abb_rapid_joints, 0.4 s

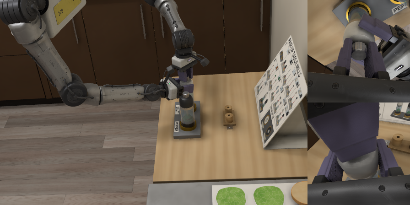R joints 9 -8 -40 62 -29 7 27, 473 152 982, 71 69 -18, 70 -72 0, 55. L joints 48 33 -79 92 54 -79 -150, 473 152 1025, 0 -1 -100, -50 -87 1, 24. Torso joints 637. Base. Camera 998 -1519 2127, -31 76 -57, 95 30 -11
T_ROB_R: MoveAbsJ [9.1,-7.7,-40.1,61.5,-28.5,7.4,27.5], vmax, fine, tool0;
T_ROB_R: g_MoveTo 55.0;
T_ROB_L: MoveAbsJ [47.8,33.0,-78.7,92.5,54.5,-78.6,-150.3], vmax, fine, tool0;
T_ROB_L: g_MoveTo 23.6;
Set_torso [637.1];
Set_base [0.0,0.0,0.0];

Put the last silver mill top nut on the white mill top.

T_ROB_R: g_MoveTo 44.6;
T_ROB_L: g_MoveTo 38.6;
Set_base [0.0,-0.1,0.0];
